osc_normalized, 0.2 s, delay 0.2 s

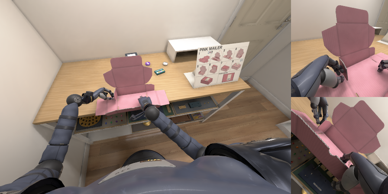R 469 -55 807, 25 -4 -97, 95 20 24, 59, tips 15 11 125, 23 87 125, 6 84 125, -9 41 64, -21 39 59. L 555 153 851, -4 -64 -77, -98 18 -10, 5, tips 15 -37 124, 24 -57 125, 6 -57 125, -10 -40 66, -22 -39 60. Base. Head -10 55. Camera 119 -12 1413, 57 -10 -81, -18 -98 0

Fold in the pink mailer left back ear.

[0.000, 0.000, 0.000, 0.000, 0.000, 0.000, -0.11, 0.000, 0.004, 0.004, 0.000, 0.000, 0.002, 0.000, 0.000, -0.001, 0.000, 0.000, 0.000, 0.000, 0.000, 0.000, 0.064, -0.131, 0.035, 0.181, -0.064, 0.007, 0.89, 0.000, 0.000, 0.000, 0.000, 0.000, 0.000, 0.000, 0.000, 0.000, 0.000, 0.000, 0.000, 0.000, 0.000, 0.000, 0.000, 0.000, 0.000, 0.000, 0.000]
